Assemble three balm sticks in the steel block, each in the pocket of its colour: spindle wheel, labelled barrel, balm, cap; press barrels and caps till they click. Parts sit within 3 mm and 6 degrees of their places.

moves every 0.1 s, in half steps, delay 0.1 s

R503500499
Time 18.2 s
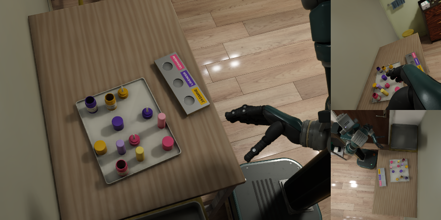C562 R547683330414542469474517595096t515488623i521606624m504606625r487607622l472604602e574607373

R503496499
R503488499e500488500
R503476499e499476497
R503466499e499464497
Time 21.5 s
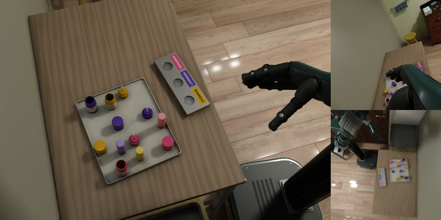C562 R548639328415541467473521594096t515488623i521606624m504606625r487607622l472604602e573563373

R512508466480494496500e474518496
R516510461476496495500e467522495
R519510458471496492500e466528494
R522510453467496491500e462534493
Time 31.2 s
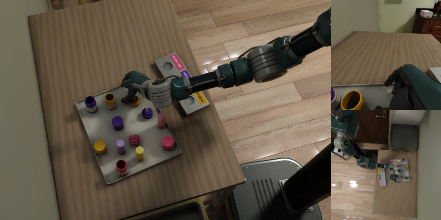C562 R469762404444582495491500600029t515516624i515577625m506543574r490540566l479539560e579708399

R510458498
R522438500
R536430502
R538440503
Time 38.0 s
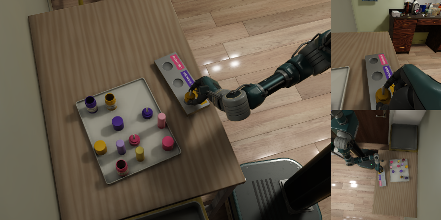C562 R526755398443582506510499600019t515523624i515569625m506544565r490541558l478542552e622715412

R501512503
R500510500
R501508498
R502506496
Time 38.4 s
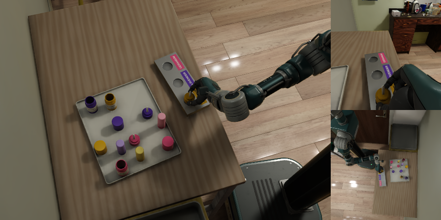C562 R526758399443582506510499600019t515523624i515569625m506544565r490541558l478542552e622715412

R503506497
R503506499
R503506499
R501504498
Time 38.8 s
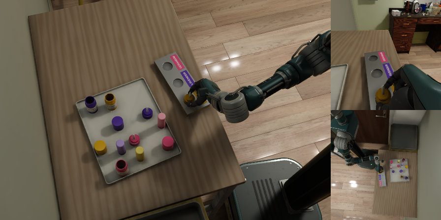C562 R526759399443582506510499600019t515523624i515569625m506544565r490541558l478542552e623715411

R501502498
hold
hold
Rt499506499i501494499r500501500
Rt500502500i501498500
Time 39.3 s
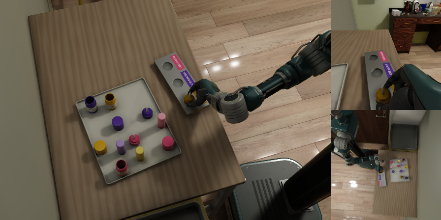C562 R526760398443582506510499600019t515523624i515569625m506544565r490541558l478542552e622715411

Rt500499500i500501500r500499500
Rt501499500i500501500r500499500
Rt501498500i500502500
Rt501498500i500502500
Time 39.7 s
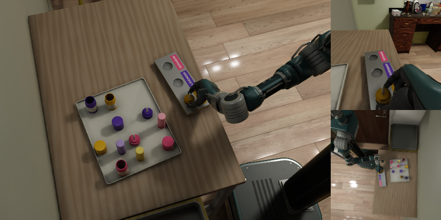C562 R526760398443582506510499600021t515521625i515571626m506544565r490541558l478542552e622715411

Rt500495500i500505500m500500502r500500501l500499501
Rt500495500i500506500m500499505r500499504l500498503
Ri500504500m500500506l500499502
Rm500500506l501498503
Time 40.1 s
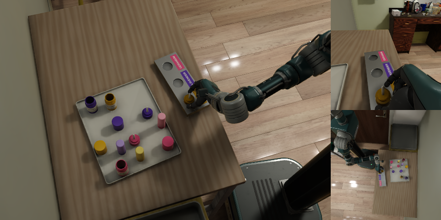C562 R526760398443582506510499600028t515517625i515577626m506544568r490540560l478540554e622715411

Rm500500504r500500502l501498503
Rm500500503r500500502
Rr500500502l500500502
Rm500500501r500500502
Rr500500502l500500501
Rr500500502l500500501
hold
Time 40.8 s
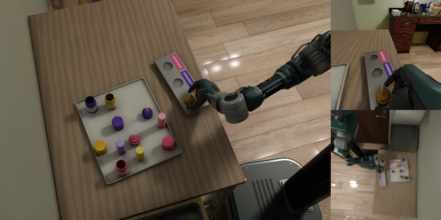C562 R526760398443582506510499600030t515516625i515577626m506544574r490540565l479538558e622715411

Rl500501501
hold
R501496498
R501478498
R493460497499498502500
R469446496501496509500e475498509
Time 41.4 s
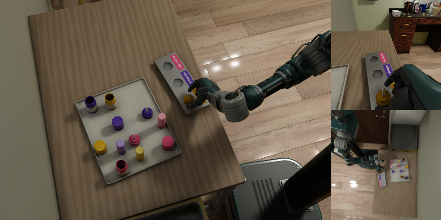C562 R526757398443582506510500600030t515516625i515577626m506544574r490540566l478539559e622715411

R441442495503496514500e456498506
R417456492501494518500e444500499
R404474491500492522500e440498493
R401482489502490522500e438496492
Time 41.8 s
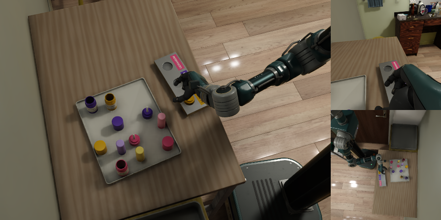C562 R508746397433574503505500600030t515516625i515577626m506544574r490540566l478539559e611715411

R401486489501490524500e439494490
R400490491499492523500e438492487
R400490491499490523500e436490487
R402490490499490523500e437488485
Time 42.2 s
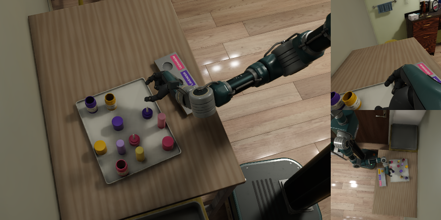C562 R488743396422563499499500600030t515516625i515577626m506544574r490540566l479539559e600714409

R409492490498492521500e440486484
R430492493499494517500e451486486
R454494496500496511500
R479496498500496506500
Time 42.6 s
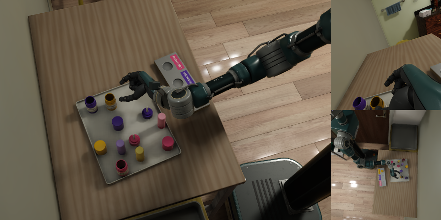C562 R469741394415552495494499600030t515516625i515577626m506544574r490540566l479539559e588711406

hold
hold
hold
R489510495t500503500i500498500
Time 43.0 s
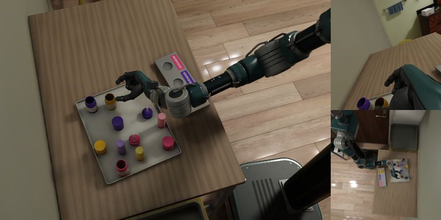C562 R468741394414550493492500600030t515516625i515577626m506544574r490540566l479539559e586710405

R476520495t500505499i501495499m500500499r500500499
R468532493t500502500i500498500m499500500r499500500
R467542495
R480540496m500500501r500500501
